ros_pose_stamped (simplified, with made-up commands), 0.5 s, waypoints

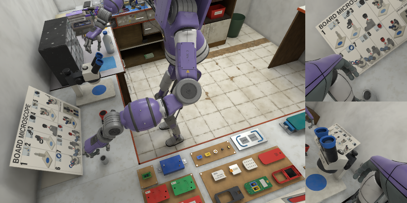R 439 -221 972, 28 19 -94, 77 54 34, 53, tips 15 13 125, 24 80 126, 6 81 125, -10 40 66. L 505 432 871, 4 0 -100, -100 4 -4, 57, tips 15 -11 124, 23 -83 125, 6 -83 125, -10 -40 66. Base. Camera 317 830 1584, -13 -63 -77, -95 29 -8
right_pose: {position: {x: 0.4389, y: -0.2215, z: 0.9725}, orientation: {x: 0.457, y: 0.873, z: 0.151, w: 0.080}}
right_gripper: {position: 0.0527}
right_thumb: {thumb_x: 0.0150, thumb_y: 0.0127, thumb_z: 0.1246}
right_index: {index_x: 0.0236, index_y: 0.0804, index_z: 0.1259}
right_middle: {middle_x: 0.0060, middle_y: 0.0805, middle_z: 0.1254}
right_ring: {ring_x: -0.0100, ring_y: 0.0403, ring_z: 0.0661}
left_pose: {position: {x: 0.5048, y: 0.4316, z: 0.8710}, orientation: {x: -0.692, y: 0.721, z: -0.011, w: 0.016}}
left_gripper: {position: 0.0573}
left_thumb: {thumb_x: 0.0149, thumb_y: -0.0107, thumb_z: 0.1243}
left_index: {index_x: 0.0235, index_y: -0.0828, index_z: 0.1253}
left_middle: {middle_x: 0.0061, middle_y: -0.0832, middle_z: 0.1255}
left_ring: {ring_x: -0.0098, ring_y: -0.0403, ring_z: 0.0661}
base: {forward: 0.0000, left: 0.0000, turn_left: 0.000}

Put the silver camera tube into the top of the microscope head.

right_pose: {position: {x: 0.4389, y: -0.2215, z: 0.9723}, orientation: {x: 0.457, y: 0.873, z: 0.151, w: 0.079}}
right_gripper: {position: 0.0531}
right_thumb: {thumb_x: 0.0149, thumb_y: 0.0129, thumb_z: 0.1247}
right_index: {index_x: 0.0236, index_y: 0.0810, index_z: 0.1258}
right_middle: {middle_x: 0.0060, middle_y: 0.0806, middle_z: 0.1254}
right_ring: {ring_x: -0.0100, ring_y: 0.0397, ring_z: 0.0653}
left_pose: {position: {x: 0.5092, y: 0.4550, z: 0.8591}, orientation: {x: -0.705, y: 0.710, z: -0.001, w: -0.002}}
left_gripper: {position: 0.0576}
left_thumb: {thumb_x: 0.0150, thumb_y: -0.0106, thumb_z: 0.1242}
left_index: {index_x: 0.0235, index_y: -0.0830, index_z: 0.1253}
left_middle: {middle_x: 0.0061, middle_y: -0.0833, middle_z: 0.1255}
left_ring: {ring_x: -0.0098, ring_y: -0.0403, ring_z: 0.0662}
base: {forward: 0.0001, left: 0.0000, turn_left: 0.000}
